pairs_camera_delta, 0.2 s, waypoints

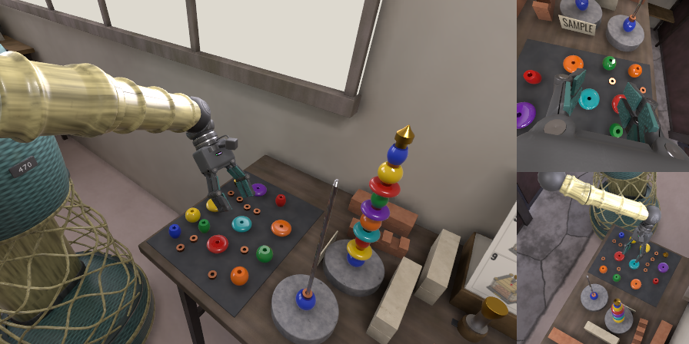R -58 66 711, 44 89 10, -71 41 -57, 66. Camera 605, 3 -79 -61

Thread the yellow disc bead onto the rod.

position x=-30 y=-18 z=+38 rotation rx=+0.0 ry=-0.1 rz=+0.2
